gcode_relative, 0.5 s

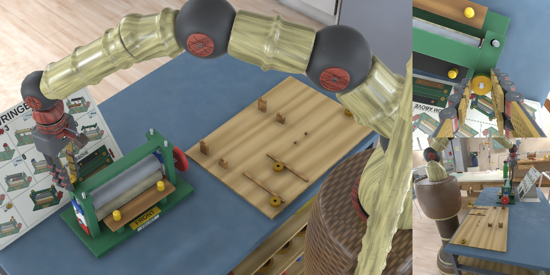R 671 407 1051, 0 0 -100, -30 95 0, 27. Base. Camera -245 782 2110, 52 -47 -71, -70 -71 -4

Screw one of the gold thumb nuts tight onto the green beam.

G91 G1 X0.0 Y0.0 Z0.0 A-0.1 B-0.8 C-64.0 S19.5
